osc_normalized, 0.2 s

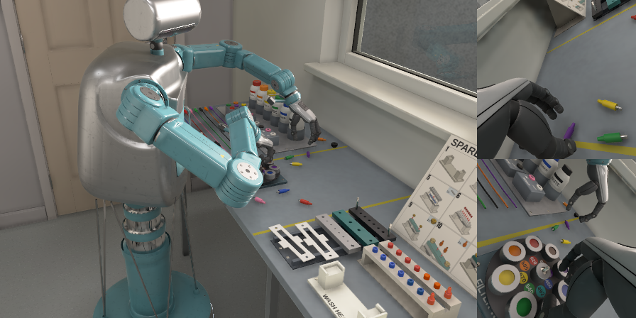R 394 12 51, -1 0 -100, 76 65 -1, 27, tips 16 18 106, 16 76 107, 6 44 74. L 559 196 73, 0 0 -100, -86 50 0, 44, tips 15 -17 124, 24 -76 126, 7 -76 126. Base. Camera 313 -1271 725, 1 89 -45, 100 0 1

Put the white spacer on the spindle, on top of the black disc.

[-0.164, 0.235, -0.021, 0.000, 0.002, -0.209, 0.43, 0.000, 0.000, 0.000, 0.000, 0.000, 0.000, 0.000, 0.000, 0.000, 0.008, 0.006, -0.001, 0.011, -0.006, 0.003, 0.08, 0.000, 0.000, 0.000, 0.000, 0.000, 0.000, 0.000, 0.000, 0.000, 0.000, 0.000, 0.000]
